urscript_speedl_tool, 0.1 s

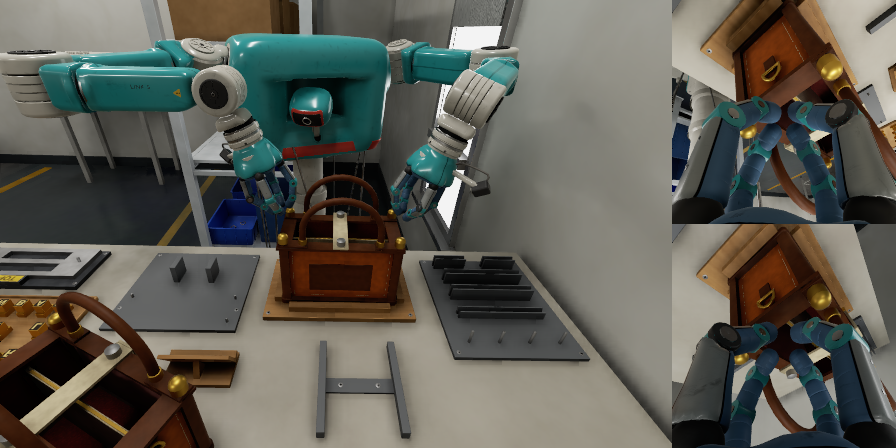R -98 283 518, 36 93 0, 93 -36 11, 19, tips 0 -16 123, 16 0 123, 0 16 123, -16 0 123. L 138 285 508, -36 93 0, 9 3 -99, 12, tips 0 14 122, 12 0 122, 0 -12 122, -12 0 122. Base. Camera 1306, 1 53 85, 100 -3 0

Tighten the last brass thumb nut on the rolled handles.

speedl(in_tool([-0.065, -0.027, 0.000, -0.01, -0.02, -2.08]), a=5) # right
rq_move(216) # right
set_thumb([0.000, 0.000, 0.000]) # right
set_index([0.000, 0.000, 0.000]) # right
set_middle([0.000, 0.000, 0.000]) # right
set_ring([0.000, 0.000, 0.000]) # right
speedl(in_tool([0.035, -0.080, 0.001, 0.04, 0.03, -2.03]), a=5) # left
rq_move(216) # left
set_thumb([0.000, 0.000, 0.000]) # left
set_index([0.000, 0.000, 0.000]) # left
set_middle([0.000, 0.000, 0.000]) # left
set_ring([0.000, 0.000, 0.000]) # left
set_base([0.000, 0.000, 0.00])
